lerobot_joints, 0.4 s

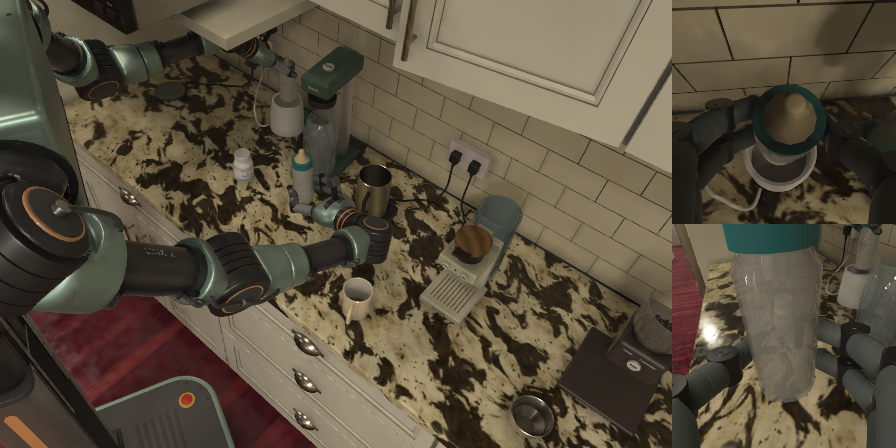R joints 34 -13 37 66 -85 -17, 521 116 1005, -17 96 -24, 99 17 0, 37, tips 0 -27 145, 12 27 147, -12 26 146. L joints 19 35 68 31 -44 94, 657 549 1007, 71 18 -68, 26 -97 1, 34, tips 0 28 145, 12 -22 146, -12 -25 146. Torso joints 880. Camera 184 -630 1830, 32 57 -75, 90 -44 5
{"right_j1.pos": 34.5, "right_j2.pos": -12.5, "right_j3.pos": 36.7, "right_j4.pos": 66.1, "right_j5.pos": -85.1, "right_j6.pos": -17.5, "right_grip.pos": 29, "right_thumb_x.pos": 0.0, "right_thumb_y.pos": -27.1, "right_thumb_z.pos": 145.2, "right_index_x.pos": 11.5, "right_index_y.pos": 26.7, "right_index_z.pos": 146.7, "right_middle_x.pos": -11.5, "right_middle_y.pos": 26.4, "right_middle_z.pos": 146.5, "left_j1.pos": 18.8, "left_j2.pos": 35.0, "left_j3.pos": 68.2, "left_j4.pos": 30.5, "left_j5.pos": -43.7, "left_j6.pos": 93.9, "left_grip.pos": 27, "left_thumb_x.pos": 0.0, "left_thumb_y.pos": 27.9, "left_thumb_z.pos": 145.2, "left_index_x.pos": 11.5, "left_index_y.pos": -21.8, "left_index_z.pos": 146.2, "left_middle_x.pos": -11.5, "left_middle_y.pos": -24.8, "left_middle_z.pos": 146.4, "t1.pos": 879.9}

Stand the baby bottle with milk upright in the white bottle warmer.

{"right_j1.pos": 34.3, "right_j2.pos": -12.5, "right_j3.pos": 37.0, "right_j4.pos": 66.1, "right_j5.pos": -85.2, "right_j6.pos": -17.4, "right_grip.pos": 17, "right_thumb_x.pos": 0.0, "right_thumb_y.pos": -10.1, "right_thumb_z.pos": 140.0, "right_index_x.pos": 11.5, "right_index_y.pos": 11.8, "right_index_z.pos": 142.7, "right_middle_x.pos": -11.5, "right_middle_y.pos": 13.2, "right_middle_z.pos": 143.1, "left_j1.pos": 21.6, "left_j2.pos": 31.5, "left_j3.pos": 57.2, "left_j4.pos": 32.6, "left_j5.pos": -37.4, "left_j6.pos": 87.1, "left_grip.pos": 15, "left_thumb_x.pos": 0.0, "left_thumb_y.pos": 11.3, "left_thumb_z.pos": 140.2, "left_index_x.pos": 11.5, "left_index_y.pos": -11.0, "left_index_z.pos": 143.0, "left_middle_x.pos": -11.5, "left_middle_y.pos": -11.0, "left_middle_z.pos": 142.4, "t1.pos": 880.0}
